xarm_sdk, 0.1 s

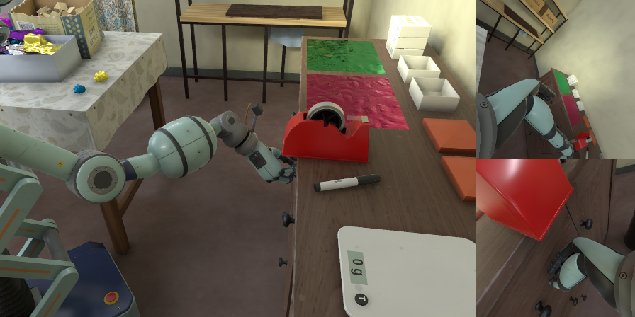R 754 -374 118, 86 0 -51, -26 -85 -45, 5, tips 12 33 125, 24 49 125, 6 57 127, -10 41 61. L 464 142 551, 34 -92 -19, -86 -38 33, 96, tips 15 12 123, 21 -106 124, 4 -106 125, -13 -107 122. Camera 198 -899 706, 47 65 -60, 81 -59 -1
right.set_servo_cartesian([753.8, -374.2, 117.7, -138.9, -47.0, -49.7])
right.set_gripper_position(48)
right.move_thumb(11.8, 32.7, 124.9)
right.move_index(24.1, 49.3, 124.7)
right.move_middle(6.3, 57.0, 127.1)
right.move_ring(-9.9, 40.9, 61.4)
left.set_servo_cartesian([463.9, 141.5, 551.0, 120.1, -67.9, -8.1])
left.set_gripper_position(850)
left.move_thumb(15.0, 12.0, 123.1)
left.move_index(21.1, -105.6, 124.2)
left.move_middle(4.0, -106.2, 125.3)
left.move_ring(-12.6, -106.9, 121.5)

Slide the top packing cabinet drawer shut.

right.set_servo_cartesian([727.9, -351.2, 127.2, -139.1, -47.0, -49.8])
right.set_gripper_position(829)
right.move_thumb(13.8, -12.4, 122.9)
right.move_index(27.1, 104.3, 124.7)
right.move_middle(6.3, 105.0, 126.1)
right.move_ring(-9.9, 39.9, 66.4)
left.set_servo_cartesian([463.1, 141.2, 551.3, 120.2, -68.0, -8.1])
